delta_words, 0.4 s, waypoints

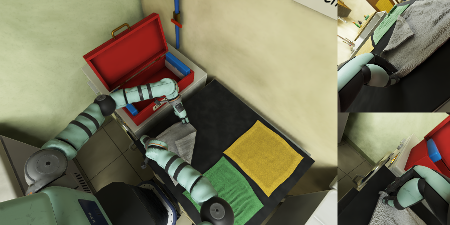R -158 825 223, 0 100 0, -62 0 79, 1, tips 13 23 105, 20 36 103, 4 37 104. L 9 826 355, 3 100 -4, -62 6 78, 4, tips 13 -43 103, 18 -59 105, 3 -61 104. Base. Camera 1693, -6 90 43, 100 7 0

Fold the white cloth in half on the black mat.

R right 1 up 2 tipaway 8 tipleft 6 close 1t502517495i497494497m500498498 L left 1 up 2 away 2 tipaway 9 tipleft 7 close 4t501492497i500511498m500504500 B500500500
